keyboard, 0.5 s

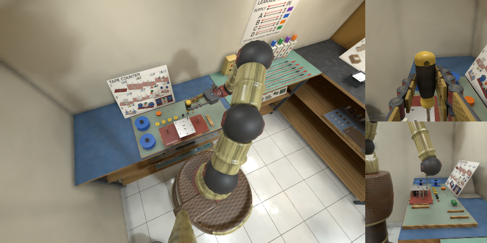R 42 691 497, -91 13 -39, -40 1 92, 32. Camera 1728, 0 87 49, 100 0 0

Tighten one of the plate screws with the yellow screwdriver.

> d1 s2 e17 x32
